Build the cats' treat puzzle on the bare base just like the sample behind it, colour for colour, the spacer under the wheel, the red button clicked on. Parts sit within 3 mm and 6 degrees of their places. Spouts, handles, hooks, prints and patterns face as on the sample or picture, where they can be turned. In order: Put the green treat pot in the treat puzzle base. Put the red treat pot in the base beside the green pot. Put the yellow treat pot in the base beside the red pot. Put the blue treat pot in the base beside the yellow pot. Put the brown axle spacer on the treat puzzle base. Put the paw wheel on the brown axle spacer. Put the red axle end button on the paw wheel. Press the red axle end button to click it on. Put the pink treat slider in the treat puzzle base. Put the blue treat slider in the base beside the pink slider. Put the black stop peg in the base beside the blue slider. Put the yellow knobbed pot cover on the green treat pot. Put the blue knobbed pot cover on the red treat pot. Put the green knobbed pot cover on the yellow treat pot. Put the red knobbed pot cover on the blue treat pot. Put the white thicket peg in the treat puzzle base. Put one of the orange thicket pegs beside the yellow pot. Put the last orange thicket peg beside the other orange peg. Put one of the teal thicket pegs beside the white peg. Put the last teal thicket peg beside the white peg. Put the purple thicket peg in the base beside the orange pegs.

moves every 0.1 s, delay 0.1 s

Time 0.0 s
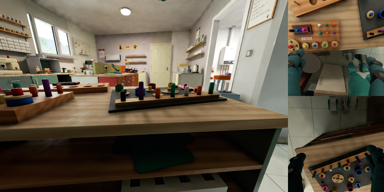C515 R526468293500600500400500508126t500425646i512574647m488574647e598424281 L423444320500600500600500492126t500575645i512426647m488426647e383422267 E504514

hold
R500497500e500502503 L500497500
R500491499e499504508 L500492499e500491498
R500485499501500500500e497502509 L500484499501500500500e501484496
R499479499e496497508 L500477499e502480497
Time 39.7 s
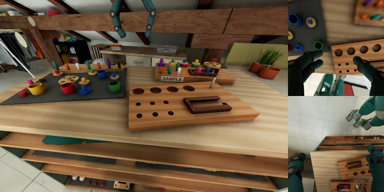C536 R582472235500600501400500501126t500425646i512574647m488574647e605438168 L491506344499600499600501498062t500543646i512464647m488464647e417454334 E546536

R517504482500481499500 L492511499500482500500t500500499i500502500m500502500
R517504482500481499500 L492511499500482500500t500494499i500507499m500507499
R517503482500481500500 L492510499500482500500t500497500i500501500m500501500
R517503482499482500500 L492510499500482500500t500495500
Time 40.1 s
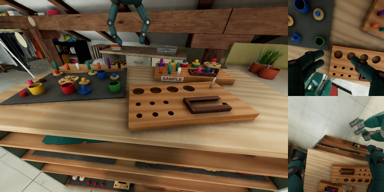C536 R589474227500600501404500473126t500425646i512574647m488574647e604440158 L487511344499600499597501526052t500537645i512469647m488469647e413454332 E546536

R517503483500482500500 L492511499500482500500t500497500i500498500m500498500
R516503484500483500500 L491511499500481500500
R512503487500487500500 L491511498500481500500
R508502492500491500500 L492511498500482500500
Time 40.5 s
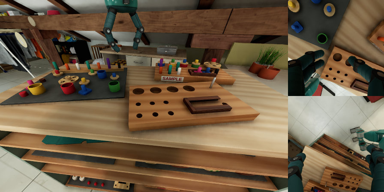C536 R595475220499600500413500450126t500425646i512574647m488574647e602442150 L484516343499600499585501552051t500535645i512467647m488467647e410453331 E546536

L492511499500482500500
R501500499 L492511499500482500500
R500500500 L492511499500482500500
L492510499500482500500
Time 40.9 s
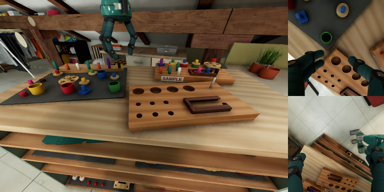C536 R597475219500600500415500447126t500425646i512574647m488574647e602442149 L480520343499600499567501574051t500535645i512467647m488467647e407452329 E546536

L491511499500482500500
L492510499500482500500
L493509499500482500500
L494509499500482500500
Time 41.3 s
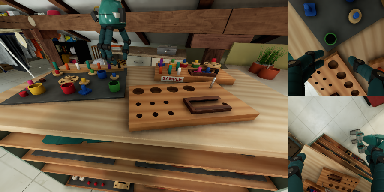C536 R596475219500600500415500447126t500425646i512574647m488574647e602442149 L477525342499600499545501589051t500535645i512467647m488467647e405452328 E546536

L495508499500482500500
L495507499500482500500
L496506499500482500500
L496506499500482500500
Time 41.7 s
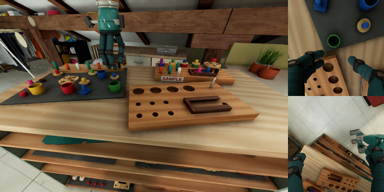C536 R596475219500600500415500447126t500425646i512574647m488574647e602442149 L475528342499600499518502598051t500535645i512467647m488467647e404451327 E546536

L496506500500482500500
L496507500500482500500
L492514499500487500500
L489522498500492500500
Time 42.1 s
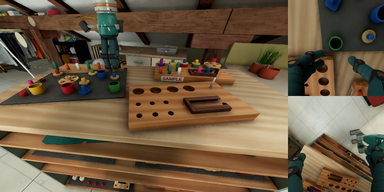C536 R596475219500600500415500447126t500425646i512574647m488574647e602442149 L472532342499600498493502600051t500535645i512467647m488467647e402451326 E546536

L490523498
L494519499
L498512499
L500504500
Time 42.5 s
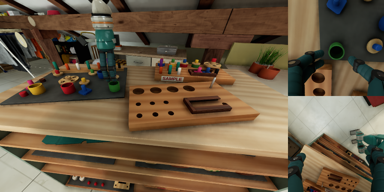C536 R596475219500600500415500447126t500425646i512574647m488574647e602442149 L469541341499600498490502600051t500535645i512467647m488467647e402453326 E546536

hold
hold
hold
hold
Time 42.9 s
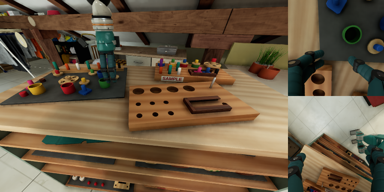C536 R596475219500600500415500447126t500425646i512574647m488574647e602442149 L469541341499600498490502600051t500535645i512467647m488467647e402453326 E546536

L497493502
L492488504
L481494511500499499500
L471503516
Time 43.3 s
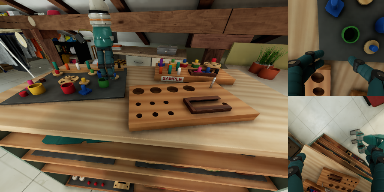C536 R596475219500600500415500447126t500425646i512574647m488574647e602442149 L465538344500600499490501599051t500535645i512467647m488467647e399449324 E546536

L476510513
L489513507
L497510502501500500500
hold
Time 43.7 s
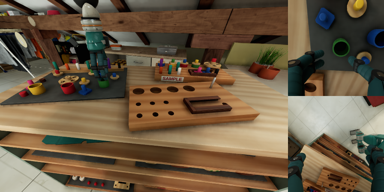C536 R596475219499600500415500447126t500425646i512574647m488574647e602442149 L459542347500600499489501599051t500535645i512467647m488467647e398447322 E546536

L500500500
hold
L499499501
L496495503
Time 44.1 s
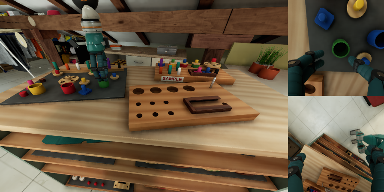C536 R596475219500600500415500447126t500425646i512574647m488574647e602442149 L458542348500600499489501599051t500535645i512467647m488467647e398447322 E546536

L492493505
L491499505
L491506505
L494506504
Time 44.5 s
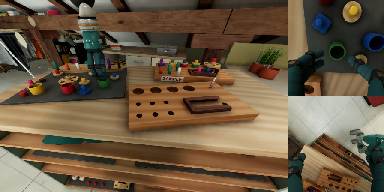C536 R596475219500600500415500447126t500425646i512574647m488574647e602442149 L455542350501600499489501599051t500535645i512467647m488467647e397445320 E546536

hold
hold
hold
L500507499
L500513500t500496500i500504500m500504500
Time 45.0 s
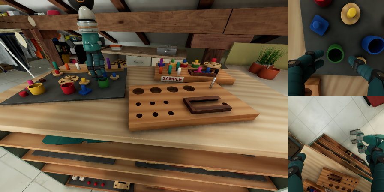C536 R596475219500600500415500447126t500425646i512574647m488574647e602442149 L454543350501600499489501599051t500535645i512467647m488467647e397445321 E546536

L500514500t500495500i500505500m500505500
L500511500t500495500i500505500m500505500
L500506500t500495500i500505500m500505500
Lt500495500i500505500m500505500
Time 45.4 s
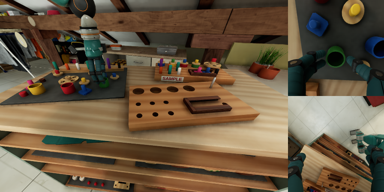C536 R596475219500600500415500447126t500425646i512574647m488574647e602442149 L454548350500600499489501599042t500530645i512471647m488471647e397448322 E546536

Lt500495500i500505500m500505500
L500499500t500501500i500505500m500500499
L501493500t500497499i500502499m500503499
L506486499t500492498i500504499m500506499
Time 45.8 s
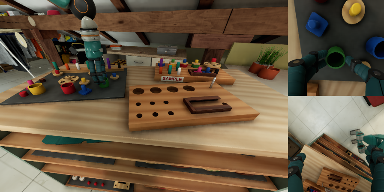C536 R596475219500600500415500447126t500425646i512574647m488574647e602442149 L454548350500600499489501599038t500529646i512475647m488473647e397448322 E546536

L520483497t500488497i500505498m500507499
L534483495t500491498i500505499m500506499
L545488493
L549493493t500492498i500506499m500507499
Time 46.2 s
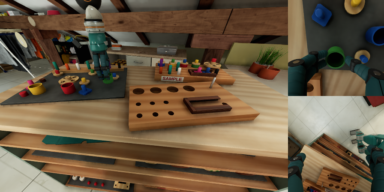C536 R596475219500600500415500447126t500425646i512574647m488574647e602442149 L465541348500600499489501599036t500527645i512475647m488473647e401453326 E546536

L550496493m500507498e530528521
L550496493i500507498
L550496493t500491497m500508498
L550497492
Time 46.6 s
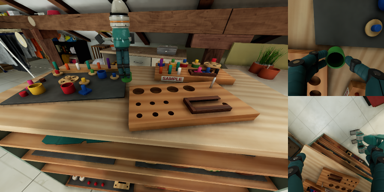C536 R596475219500600500415500447126t500425646i512574647m488574647e602442149 L487538345500600499490501599036t500527646i512475647m488474647e416465335 E546536

L550497492t500490497
L550496492
L550496493500500499500
L550496493i500507498m500508498
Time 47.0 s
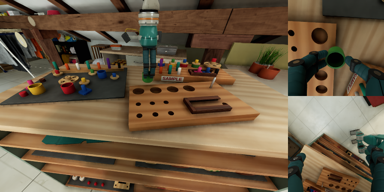C536 R596475219500600500415500447126t500425646i512574647m488574647e602442149 L509537341500600499490501599036t500527645i512475646m488474647e436474339 E546536

L550496493
L549496492
L544498493t500489497m500509498
L538500494i500508498
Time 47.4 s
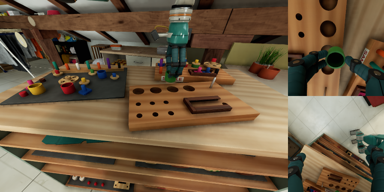C536 R596475219500600500415500447126t500425646i512574647m488574647e602442149 L531535338500600499490501599036t500527645i512475646m488474647e457477338 E546536

L531503496
L524506497
L516510498
L510511498
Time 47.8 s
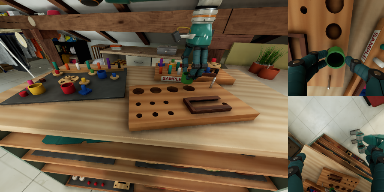C536 R596475219500600500415500447126t500425646i512574647m488574647e602442149 L543537336500600499490501599036t500527645i512475646m488474647e468479335 E546536

L504507499
L501502500
hold
hold
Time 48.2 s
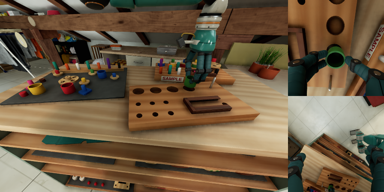C536 R596475219500600500415500447126t500425646i512574647m488574647e602442149 L545539335500600499490501599036t500527645i512475646m488474647e469480335 E546536

L499503499
L499505498
L499506498
L499506498499500500500
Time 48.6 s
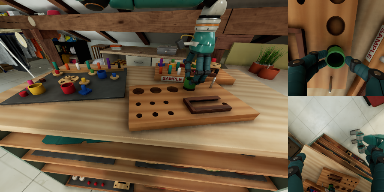C536 R596475219500600500415500447126t500425646i512574647m488574647e602442149 L545541335500600499490501599036t500527645i512475646m488474647e469481335 E546536

L499508498
L500510499
L500510500
L500507500
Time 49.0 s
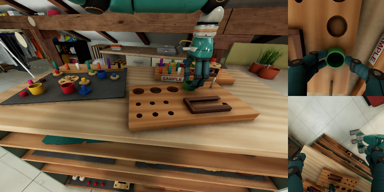C536 R596475219500600500415500447126t500425646i512574647m488574647e602442149 L544545334500600498490502599036t500527645i512475646m488474647e469483334 E546536

L500504500
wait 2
Lt500492498i500506498m500507498
Lt500497500i500502500m500502500
Lt500501500i500499500m500499500
Lt500502500i500498500m500498500
Lt500503500i500497500m500497500
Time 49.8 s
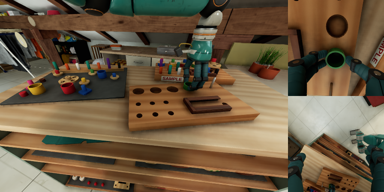C536 R596475219500600500415500447126t500425646i512574647m488574647e602442149 L544546334500600498490502599040t500529645i512473647m488472647e469483334 E546536

Lt500504500i500496500m500496500
Lt500505500i500494500m500495500
hold
hold
Li500498500
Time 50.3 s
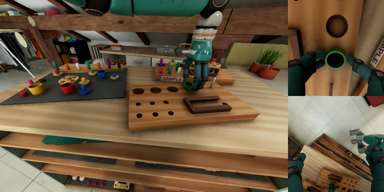C536 R596475219500600500415500447126t500425646i512574647m488574647e602442149 L544546334500600498490502599050t500534645i512468647m488467647e469483334 E546536

L500499500
L500493500
L498485500
L484480500
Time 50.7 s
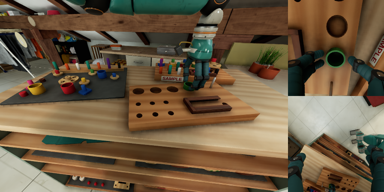C536 R596475219500600500415500447126t500425646i512574647m488574647e602442149 L544543334500600498490502599050t500534645i512467647m488467647e468482335 E546536

L468480501
L455487501
L449495501500500500500
L448499501e449488505
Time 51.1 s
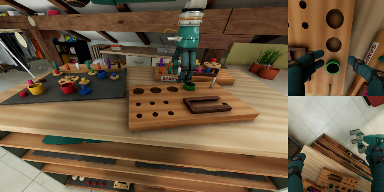C536 R596475219499600500415500447126t500425646i512574647m488574647e602442149 L526537335501600499490501599050t500534645i512467647m488467647e450478339 E546536

L448500500
L449500500
L449499501
L448499501
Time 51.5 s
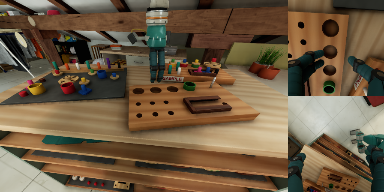C536 R596475219499600500415500447126t500425646i512574647m488574647e602442149 L504537336501600499490501599050t500534645i512467647m488467647e428471338 E546536

L448500501500500501500
L449500501
L448500501
L449499501
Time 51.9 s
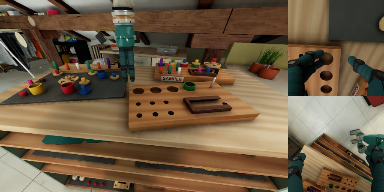C536 R596475219499600500415500447126t500425646i512574647m488574647e602442149 L481537336501600499489501599050t500534645i512467647m488467647e408459330 E546536

L449499501
L449500500
L448500500
L449499501
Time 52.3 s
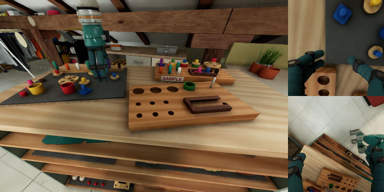C536 R596475219499600500415500447126t500425646i512574647m488574647e602442149 L458537337501600499489501599050t500534645i512467647m488467647e396440318 E546536

L449499501
L449500501
L450501501e495475475
Re499497500 L453504502
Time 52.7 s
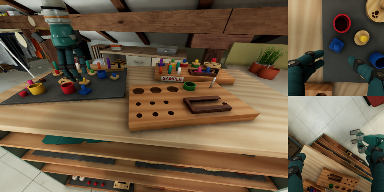C536 R596475219499600500415500447126t500425646i512574647m488574647e602442149 L435537337501600499489501599050t500534645i512467647m488467647e393425305 E546536

L459508502
L472511501
L486512501
L495508500
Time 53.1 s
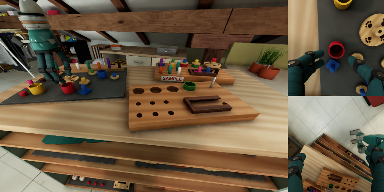C536 R596475219499600500415500447126t500425646i512574647m488574647e602441149 L423541338501600499489501599050t500534645i512467647m488467647e392423303 E546536

hold
hold
hold
L500507500
L499514501t500496500i500504500m500504500
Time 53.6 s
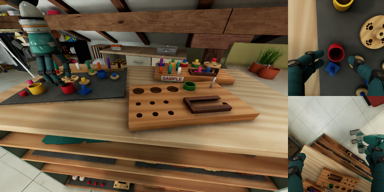C536 R596475219500600500415500447126t500425646i512574647m488574647e602441149 L422542338501600500489501599050t500534645i512467647m488467647e392424304 E546536

L499515501t500495500i500505500m500505500
L499512501t500495500m500505500
L500506500t500495500i500505500m500505500
Lt500495500i500505500m500505500
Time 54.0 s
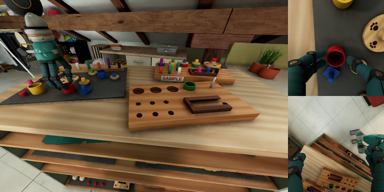C536 R596475219500600500415500447126t500425646i512574647m488574647e602441149 L422548338501600499489501599042t500530645i512471647m488471647e393427307 E546536

Lt500495500i500505500m500505500
L500499500t500499500i500501500m500501500
L501492500t500495499i500503499m500503499
L504483500t500491497i500506498m500507498
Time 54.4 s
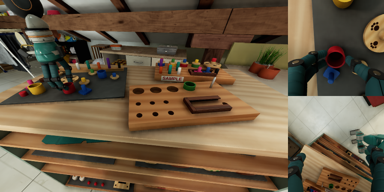C536 R596475219500600500415500447126t500425646i512574647m488574647e602441149 L422546338501600499489501599038t500528646i512474647m488473647e393426306 E546536

L518475499t500488496i500508497m500509497
L533472498500500501500i500508498
L544477498t500489497i500508498m500510498
L550485498
